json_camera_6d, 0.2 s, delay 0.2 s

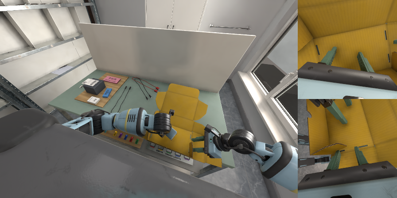R 239 244 527, -53 41 74, 38 -67 64, 44. L 109 197 589, 26 47 85, 69 52 -50, 66. Base. Camera 1426, 0 -70 -71
{"right": {"position": [0.239, 0.244, 0.527], "rotation": [-0.756, -0.623, -0.201, 0.377, -0.665, 0.644], "gripper": 0.044}, "left": {"position": [0.109, 0.197, 0.589], "rotation": [0.673, -0.716, 0.186, 0.691, 0.520, -0.501], "gripper": 0.066}, "base": [0.000, 0.000, 0.000]}

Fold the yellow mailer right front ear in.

{"right": {"position": [0.196, 0.243, 0.530], "rotation": [-0.756, -0.623, -0.201, 0.378, -0.666, 0.643], "gripper": 0.044}, "left": {"position": [0.109, 0.203, 0.595], "rotation": [0.677, -0.711, 0.191, 0.694, 0.530, -0.488], "gripper": 0.066}, "base": [0.000, 0.000, 0.000]}
